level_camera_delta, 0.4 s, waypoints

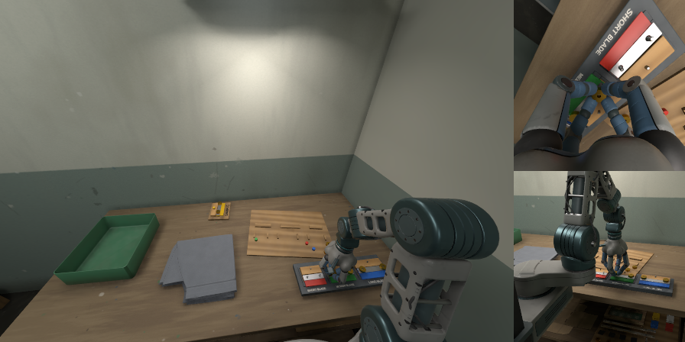R 313 714 382, 0 100 0, -2 0 100, 17, tips 0 -18 156, 17 0 156, 0 18 156, -18 0 156. Base. Camera 772, 0 52 85, 100 0 0

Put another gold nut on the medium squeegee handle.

R500500501500608500485t500517491i473500483m500473483r527500483 B500500500
